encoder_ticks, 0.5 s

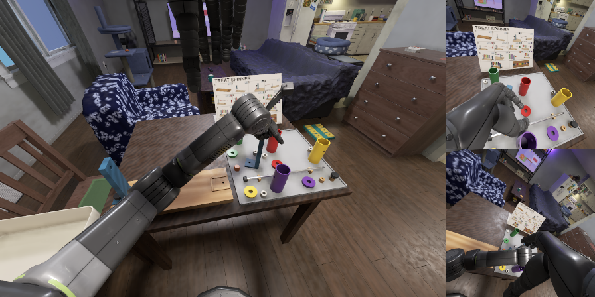R joints 134 4 -65 85 89 -115 82, 365 56 514, 0 0 -100, 100 0 0, 96, tips 15 -12 123, 21 106 124, 4 106 125, -13 107 122, -28 104 102. L joints 70 -1 -49 85 31 -84 92, 574 -139 234, 4 -67 -74, -95 -25 17, 11, tips 15 -28 125, 15 -65 126, 7 -44 74, -10 -41 66, -21 -39 59. Torso joints 234. Base. Head 5 37. Camera 128 7 578, 74 7 -67, 9 -100 -1
3573,2091,1309,3019,3064,738,2978,96,15,-12,123,21,106,124,4,106,125,-13,107,122,-28,104,102,2839,2037,1489,3020,2400,1095,3091,11,15,-28,125,15,-65,126,7,-44,74,-10,-41,66,-21,-39,59,234,0,0,2048,2106,2466

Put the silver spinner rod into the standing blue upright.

3573,2091,1309,3019,3064,738,2978,96,15,-12,123,21,106,124,4,106,125,-13,107,122,-28,104,102,2838,2039,1490,3022,2401,1095,3091,58,15,3,126,19,-97,127,4,-69,118,-10,-41,65,-21,-39,59,234,0,0,2048,2107,2466
